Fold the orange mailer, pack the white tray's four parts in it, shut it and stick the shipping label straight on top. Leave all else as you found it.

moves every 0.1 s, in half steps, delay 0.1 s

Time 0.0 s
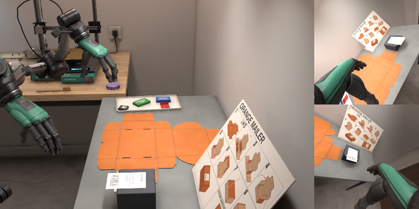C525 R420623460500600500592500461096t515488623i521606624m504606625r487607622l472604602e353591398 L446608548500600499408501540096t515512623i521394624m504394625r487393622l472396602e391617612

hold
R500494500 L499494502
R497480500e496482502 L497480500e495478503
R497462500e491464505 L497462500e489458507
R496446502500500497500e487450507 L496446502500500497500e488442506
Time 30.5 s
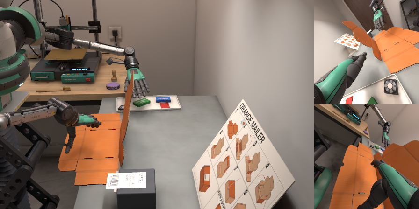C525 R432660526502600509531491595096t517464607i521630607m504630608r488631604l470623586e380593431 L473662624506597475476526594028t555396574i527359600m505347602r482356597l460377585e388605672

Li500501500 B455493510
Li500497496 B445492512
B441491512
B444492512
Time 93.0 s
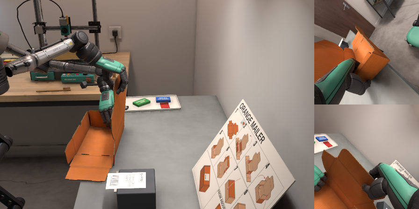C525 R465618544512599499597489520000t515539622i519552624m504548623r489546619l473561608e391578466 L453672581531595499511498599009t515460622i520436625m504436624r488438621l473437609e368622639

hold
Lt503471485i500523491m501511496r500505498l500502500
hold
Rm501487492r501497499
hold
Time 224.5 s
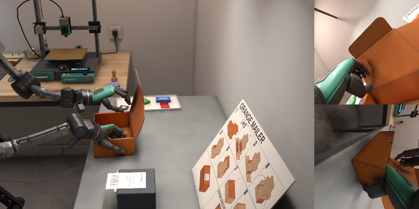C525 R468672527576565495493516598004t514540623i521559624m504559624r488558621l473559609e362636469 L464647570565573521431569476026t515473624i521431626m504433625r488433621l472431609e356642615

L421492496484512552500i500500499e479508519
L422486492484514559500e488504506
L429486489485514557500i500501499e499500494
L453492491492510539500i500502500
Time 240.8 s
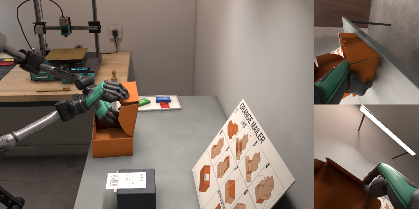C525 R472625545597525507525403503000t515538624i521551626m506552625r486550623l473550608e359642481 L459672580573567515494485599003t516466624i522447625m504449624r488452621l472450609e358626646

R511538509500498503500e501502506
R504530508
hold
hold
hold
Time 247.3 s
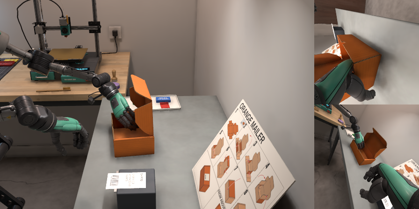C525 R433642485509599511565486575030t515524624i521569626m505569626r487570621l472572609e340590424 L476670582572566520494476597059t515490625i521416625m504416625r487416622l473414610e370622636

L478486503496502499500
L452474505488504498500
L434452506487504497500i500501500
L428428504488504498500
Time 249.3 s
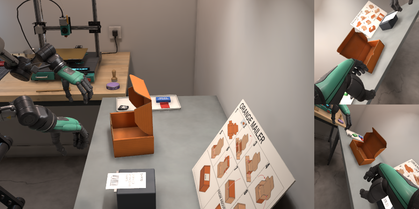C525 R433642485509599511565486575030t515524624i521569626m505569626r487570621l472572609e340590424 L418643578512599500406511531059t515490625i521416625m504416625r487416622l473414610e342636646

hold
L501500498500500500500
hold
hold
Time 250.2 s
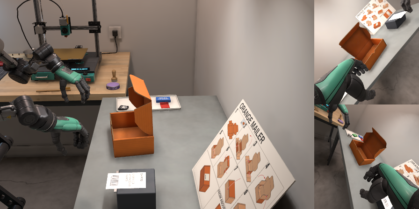C525 R434642486510599511565485575030t515524624i521569626m505569626r487570621l472572609e342590424 L418643578510599498404510526059t515490625i521416625m504416625r487416622l473414610e344636646

B534507505
B539508506
B541509506
B540509506
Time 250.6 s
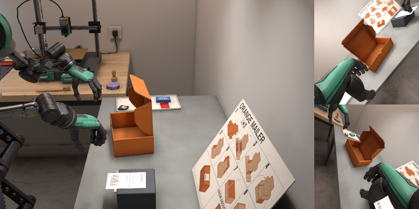C525 R451642492509599511563486576030t515524624i521569626m505569626r487570621l472572609e361590429 L433643584510600499404510525059t515490625i521416625m504416625r487416622l473414610e359636651

B537508505
B532507505
B526506504
B517504503
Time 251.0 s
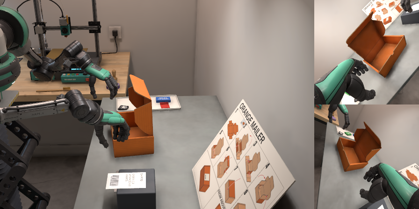C525 R467643497509599511562486577030t515524624i521569626m505569626r487570621l472572609e376590433 L447643590509600499403509523059t515490625i521416625m504416625r487416622l473414610e371636655

B508501501
hold
hold
R497498498
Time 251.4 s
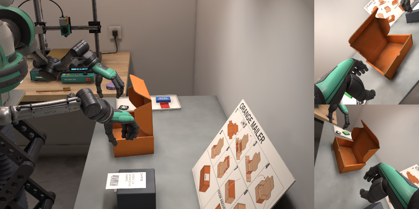C525 R470643499508599511562486577030t515524624i521569626m505569626r487570621l472572609e379590434 L450643591509600499403509523059t515490625i521416625m504416625r487416622l473414610e373636655

hold
hold
hold
hold
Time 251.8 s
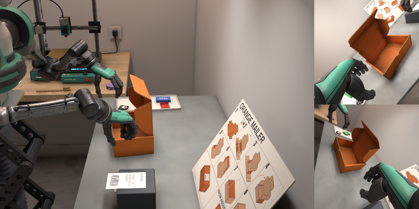C525 R470642498509599511562486577030t515524624i521569626m505569626r487570621l472572609e379590434 L450643591510600499403510523059t515490625i521416625m504416625r487416622l473414610e373636655

hold
L535498536502514501500
L574498574502528504500
L595498599501536506500
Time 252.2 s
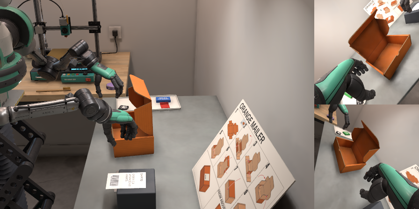C525 R469642498509599511562486577030t515524624i521569626m505569626r487570621l472572609e379590434 L452643592509600499404509526059t515490625i521416625m504416625r487416622l473414610e373635657

L593498602501538506500
L583498605501540506500
L574498610502542504500
L563502617502542504500
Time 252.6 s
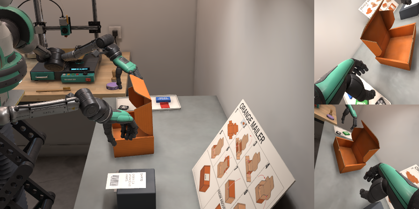C525 R470642498509599511562486577030t515524624i521569626m505569626r487570621l472572609e379590434 L472643616504600499416504554059t515490625i521416625m504416625r487416622l473414610e380624664

L554510615502544504500
L541538596502538504500
L531562571500528503500
L516552538502514501500
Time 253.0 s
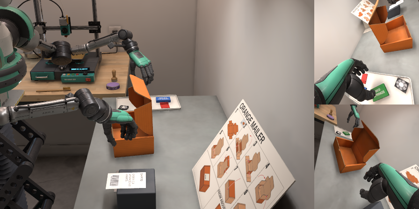C525 R470642498509599511562486577030t515524624i521569626m505569626r487570621l472572609e379590434 L482648637500600499434501575059t515490625i521416625m504416625r487416622l473414610e388619663

L504522514
hold
hold
hold
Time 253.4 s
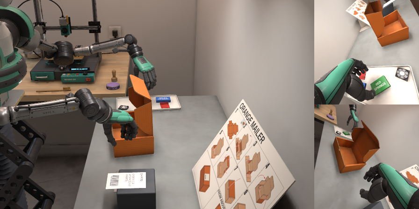C525 R469642498509599511562486577030t515524624i521569626m505569626r487570621l472572609e379590434 L483653640500600500436500577059t515490625i521416625m504416625r487416622l473414610e389619662

hold
L496532502
L489564504500498500500
L488578503500496500500
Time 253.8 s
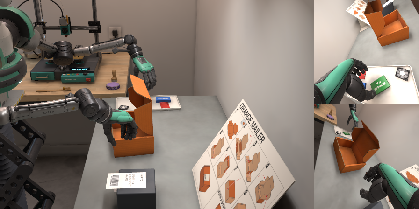C525 R470642498509599511562486577030t515524624i521569626m505569626r487570621l472572609e379590434 L483657640500600500436500577059t515490625i521416625m504416625r487416622l473414610e387621662

L492568504500496500500
L496556502
L497544500
L498526499
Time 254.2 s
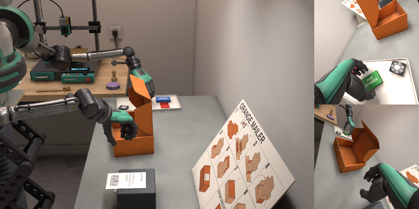C525 R469642498509599511562486577030t515524624i521569626m505569626r487570621l472572609e379590434 L481669641500600500435500576059t515490625i521416625m504416625r487416622l473414610e385624661

hold
hold
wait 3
L500498503
hold
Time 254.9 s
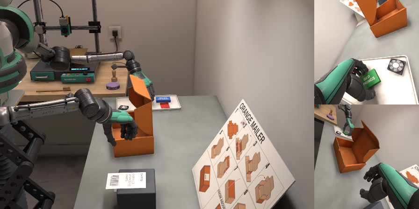C525 R470642498509599511562486577030t515524624i521569626m505569626r487570621l472572609e379590434 L481673641500600500435500576059t515490625i521416625m504416625r487416622l473414610e385625660

hold
hold
Lt500495500i500506500m500505500r500505500l500504500
Lt500489500i500512500m500511500r500511500l500510500
Lt500488500i500512500m500512500r500512500l499510500
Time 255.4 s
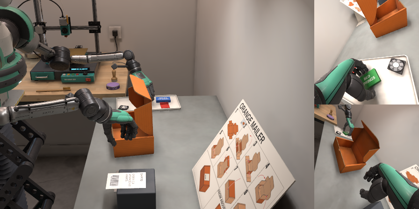C525 R469642498509599511562486577030t515524624i521569626m505569626r487570621l472572609e379590434 L481672641500600500435500576053t515488625i521420625m504419625r487419622l473417610e385625660

Lt500491500i500505500m500505500r500506500l499508499
Lt500499500i499500500m499500500r500501499
Lt500492498i499503499m500500499r500502499l500503500
Lt501486497i500507499m500503499
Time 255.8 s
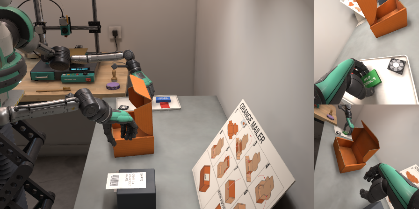C525 R469642498509599511562486577030t515524624i521569626m505569626r487570621l472572609e379590434 L481672641500600500435500576042t515483625i521426625m504425626r487426622l472427609e385625660

Lt500484497i500508499m500504499r500501500
Lt500484497i500510498m500506499r500502500l500502500
Ll500502500
hold
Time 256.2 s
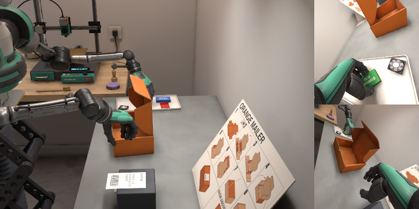C525 R469642498509599511562486577030t515524624i521569626m505569626r487570621l472572609e379590434 L481672641500600500435500576040t516481624i521426625m504426625r487426622l472429609e385625660

hold
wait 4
L500494500
L500488500
L500472500
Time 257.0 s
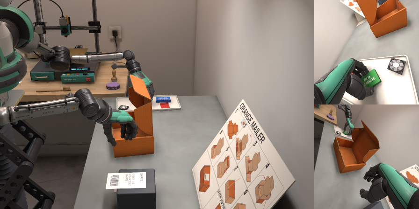C525 R469642498509599511562486577030t515524624i521569626m505569626r487570621l472572609e379590434 L481672641500600500435500576040t516481624i521427625m504426625r487426622l472430609e385625660

L498452499
L500452500
L500472500t499484497
hold
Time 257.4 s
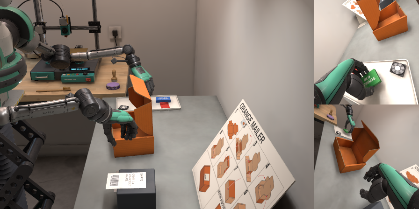C525 R469642498509599511562486577030t515524624i521569626m505569626r487570621l472572609e379590434 L481664641500600500435500576040t516481624i521427625m504426625r487426622l472430609e385623662

hold
hold
L498446496500498500500
L495398483500490500500
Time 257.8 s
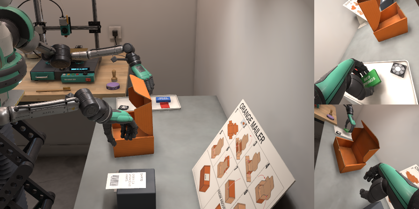C525 R470642498509599511562486577030t515524624i521569626m505569626r487570621l472572609e379590434 L481664641500600500435500576040t515481624i521427625m504426625r487426622l472430609e385623662

L483392448501470498500
L467430410502452501500
L456460385500440500500
L448478379500436500500
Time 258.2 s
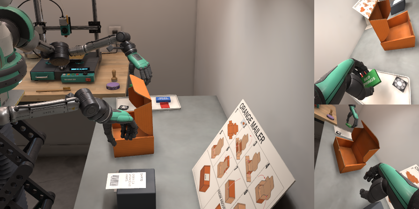C525 R470642498509599511562486577030t515524624i521569626m505569626r487570621l472572609e379590434 L478646631500600501422500563040t515481624i521427625m504426625r487426622l472430609e382621665

L432492380500440500500e487538474
L422496386500448500500
L411500393498454499500
L413502395500460500500
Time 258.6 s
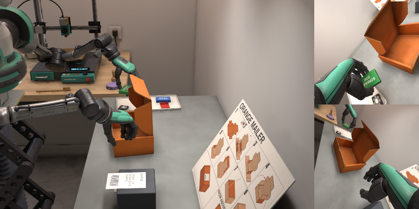C525 R470643498509599511562486577030t515524624i521569626m505569626r487570621l472572609e379590434 L465643607500600501404500526040t515481624i521427625m504426625r487426622l472430609e379628661

L439506384499466502500
L473506374499470502500
L508506365500474500500
L533508373502480501500
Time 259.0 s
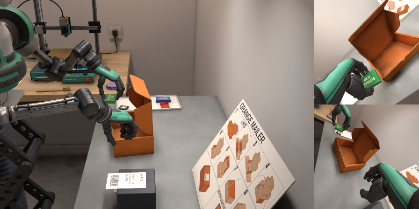C525 R469642499509599511562486577030t515524624i521569626m505569626r487570621l472572609e379590434 L452644584500600499400500501040t515481624i521427625m504426625r487426622l472430609e384636647

L561524411502488501500
L581544457500494500500
L579568491
L562582506
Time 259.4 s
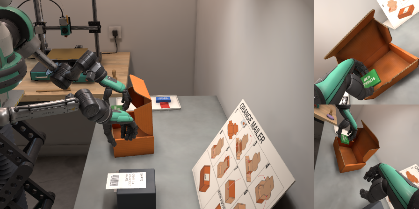C525 R470642498509599511562486577030t515524624i521569626m505569626r487570621l472572609e379590434 L465650565500600501400500490040t515481624i521427625m504426625r487426622l472430609e396636627

L539586508
L522578507
L511566506
L503552505e488506508
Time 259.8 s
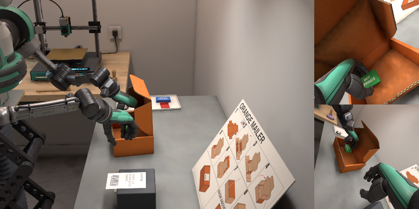C525 R470642498509599511562486577030t515524624i521569626m505569626r487570621l472572609e379590434 L472665565500600500400500490040t515481624i521427625m504426625r487426622l472430609e394637627

L499532504
hold
hold
L500498500
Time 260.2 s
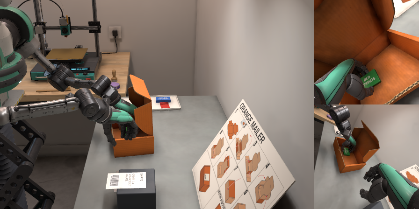C525 R469642498509599511562486577030t515524624i521569626m505569626r487570621l472572609e379590434 L473672566500600500400500490040t515481624i521427625m504426625r487426622l472430609e393638628

Lt500488498i500507499m500504499
L500500500t500496500i500502500m500501500r500501500
Lt500501500i500499500m500499500r500499500l500499500
Lt500501500i500499500m500499500r500498500l500498500
L498492499t500501500i500498500m500498500r500498500l500497500
L495458493t500502500i500498500m500497500r500497500l500497500
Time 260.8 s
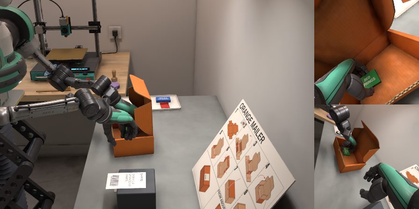C525 R469642498509599511562486577030t515524624i521569626m505569626r487570621l472572609e379590434 L473672566500600500400500490044t515484625i521425625m504425626r487425622l472428609e393638628

L489418488t500505500i500495500m500494500r500493500l500493500
L478398490t500510500i500489500m500490500r500489500l500484500
L461402494t500513500i500485500m500486500r500485500l500482498
L435418502t500514500i500485500m500485500r500486500l501486497
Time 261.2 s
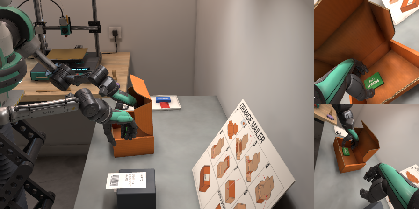C525 R470642498509599511562486577030t515524624i521569626m505569626r487570621l472572609e379590434 L469656564501600500400501490060t515491625i521416625m504416626r487415622l472414610e396636627

L413438515l500492497e488504524
L423462558e469506558
L445480604e452504589
L471492633e438496604
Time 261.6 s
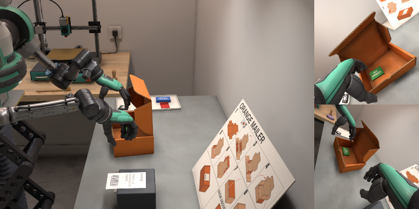C525 R469642498509599511562486577030t515524624i521569626m505569626r487570621l472572609e379590434 L455645571501600500400501490084t515503625i521404625m504404626r487404622l472403606e390637637

L493496637500502503500e439486602
L533496626
L569496612502502501500
L593496602
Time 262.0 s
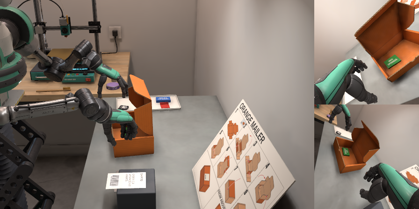C525 R469642499509599511562486577030t515524624i521569626m505569626r487570621l472572609e379590434 L456644597500600500400500492084t515503625i521404625m504403626r487404622l472403606e381633653

L599496597500502500500
L600498595
L599500597498502499500
L599504597500502497500
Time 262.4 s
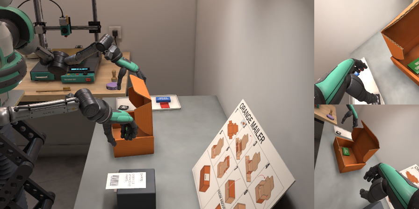C525 R470642498509599511562486577030t515524624i521569626m505569626r487570621l472572609e379590434 L477643617499600500400499493084t515503625i521404625m504403626r487404622l472403606e386628657

L598506599501502498500
L599506597501502498500
L596512595501504498500
L580540579
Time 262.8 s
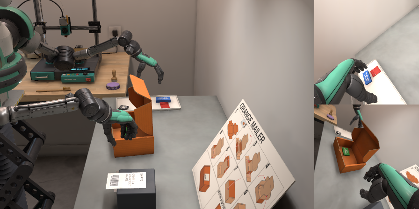C525 R469642498509599511562486577030t515524624i521569626m505569626r487570621l472572609e379590434 L494644635499600500400499495084t515503625i521404625m504403626r487404622l472403606e393623656

L559566560
L532554531501500498500
L513524510
L501502498
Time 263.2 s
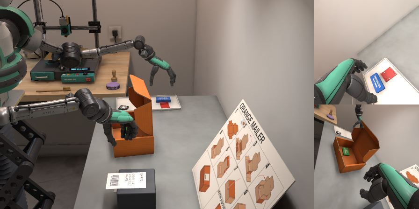C525 R470643498509599511562486577030t515524624i521569626m505569626r487570621l472572609e379590434 L507654648499600500400499496084t515503625i521404625m504403626r487404622l472403606e400619652

hold
L500506500
L506534502
L509562505500498500500
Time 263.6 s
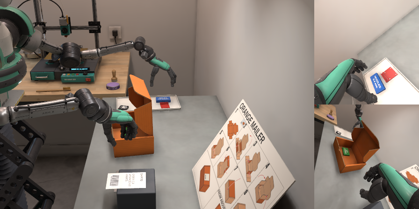C525 R469642498509599511562486577030t515524624i521569626m505569626r487570621l472572609e379590434 L507655648500600500400500496084t515503625i521404625m504403626r487404622l472403606e400619651

L509574505
L506568505500498500500
L503558502
L502544501
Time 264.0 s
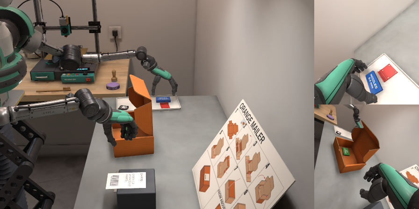C525 R470642498509599511562486577030t515524624i521569626m505569626r487570621l472572609e379590434 L509667649500600500400500495084t515503625i521404625m504403626r487404622l472403606e400621649

L500526500
hold
hold
hold
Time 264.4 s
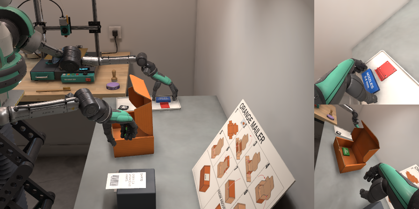C525 R469642498509599511562486577030t515524624i521569626m505569626r487570621l472572609e379590434 L509673649501600500400501494084t515503625i521404625m504403625r487404622l472403606e401622647

L500502500t500498500i500503500m500503500r500502500l500502501
Lt500493500i500508500m500508500r500507500l501507503
L499500502t500489500i500512500m500512500r500511500l501511503
Lt500490500i500505500m500512501r500510500l500508502
Lt500497500i500505500m500505501r500504500l500504500
